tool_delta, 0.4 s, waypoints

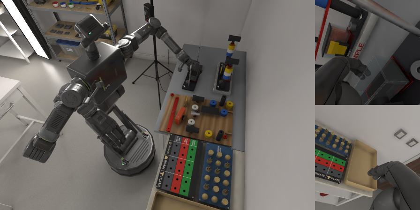R -218 676 382, 0 100 -1, 84 0 -54, 96, tips 15 -12 123, 21 106 124, 4 106 125, -13 107 122, -28 104 102. L 250 1061 1156, 11 91 41, -92 -7 38, 66, tips 15 -7 124, 24 -88 126, 7 -88 125, -10 -43 56, -22 -42 51. Base. Camera 1126, -4 79 61, 100 5 0

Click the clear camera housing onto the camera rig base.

R500500500 L497500503500498500485t504448485i497528496m498528493r500500500l501501501 B500500500
